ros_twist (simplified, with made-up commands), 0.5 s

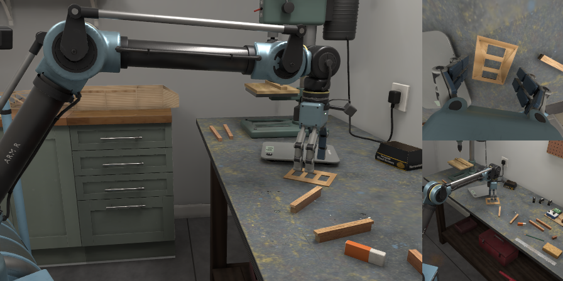R 627 739 40, 0 0 -100, 35 -94 0, 106. Camera 1149 -34 354, -73 62 -28, 64 76 0

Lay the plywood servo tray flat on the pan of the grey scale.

twist: {linear: {x: 0.005, y: 0.004, z: -0.055}, angular: {x: 0.00, y: 0.00, z: 0.00}}
gripper: {position: 0.106}
